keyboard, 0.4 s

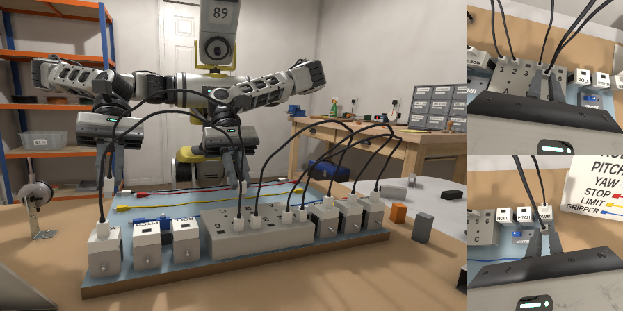R -212 139 407, 21 74 -63, -89 -12 -44, 15. L 17 152 447, 23 67 -70, -96 3 -28, 15. Base. Camera 285, 1 22 97, 100 -3 0

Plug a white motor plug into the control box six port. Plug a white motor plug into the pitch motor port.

R> d21 f4 s20 k4 e6 l8 x15 L> a33 f19 s40 k2 q2 j1 x15
